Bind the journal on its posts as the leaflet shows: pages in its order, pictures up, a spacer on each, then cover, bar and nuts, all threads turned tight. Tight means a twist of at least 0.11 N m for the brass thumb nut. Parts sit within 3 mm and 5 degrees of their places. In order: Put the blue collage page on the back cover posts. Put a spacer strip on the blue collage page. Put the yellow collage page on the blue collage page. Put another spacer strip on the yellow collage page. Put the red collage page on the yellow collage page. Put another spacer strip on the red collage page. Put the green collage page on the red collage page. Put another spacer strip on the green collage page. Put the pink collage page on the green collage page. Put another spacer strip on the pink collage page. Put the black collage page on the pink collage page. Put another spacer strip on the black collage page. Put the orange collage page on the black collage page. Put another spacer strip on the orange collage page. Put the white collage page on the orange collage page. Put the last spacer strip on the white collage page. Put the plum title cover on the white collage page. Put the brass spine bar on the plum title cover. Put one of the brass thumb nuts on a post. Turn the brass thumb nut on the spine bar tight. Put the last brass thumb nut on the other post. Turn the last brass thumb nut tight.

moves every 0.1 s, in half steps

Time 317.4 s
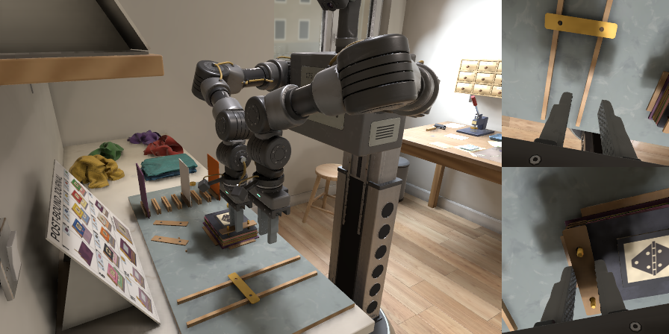C522 R486625447500600500453500588023e467529498 L507610412500600500453500588031e544514372

hold
R500500500
hold
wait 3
R502502501
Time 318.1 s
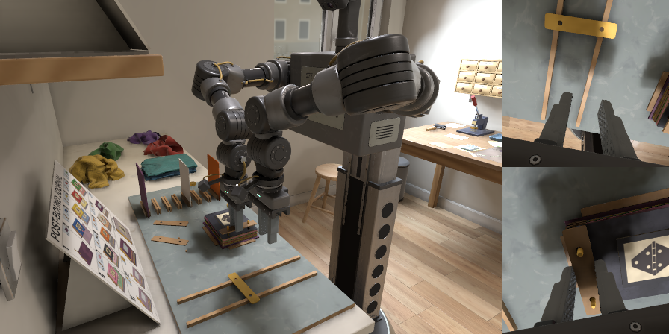C522 R486625447500600500453501588023e467529498 L506610412500600500453500588031e544514372

R502506501
R502510501500502500500
R500510500
R500510500
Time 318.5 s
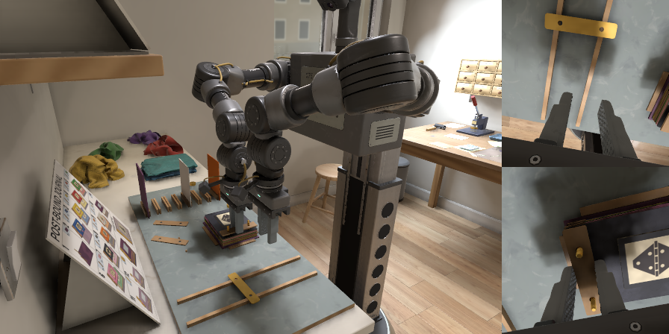C522 R486626447500600500454500589023e467530498 L506610412500600500453500588031e544514372

R500510500
R500510500
R500510500
R500508500
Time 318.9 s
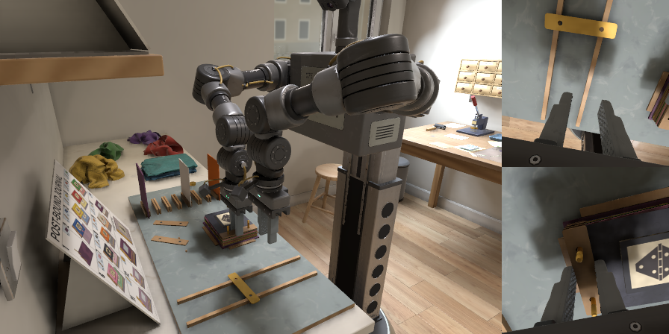C522 R486628447500600500454500589023e467532498 L506610412500600500453500588031e544514372

hold
hold
R500500500
hold
hold
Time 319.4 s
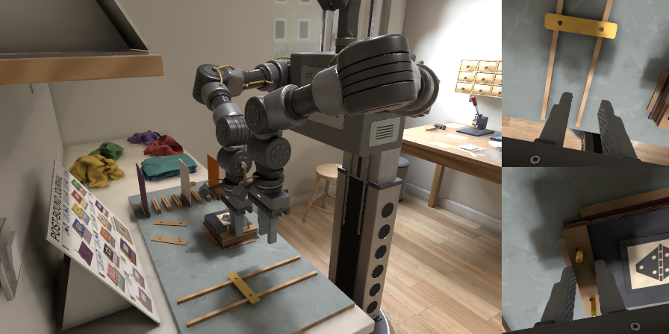C522 R486628447500600500454500589023e468532498 L506610412500600500453500588031e544514372

hold
hold
R500500500500500500510
R500500500500500500508
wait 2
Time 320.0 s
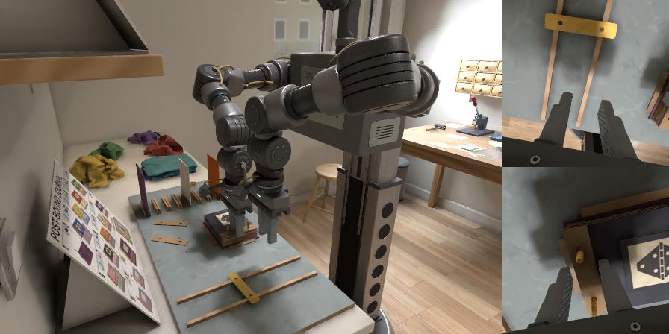C522 R486628447500600500454500589030e468532498 L506610412500600500453500588031e544514372

R500496500
R499484502
R499464506499504497500
R498440517497512492500
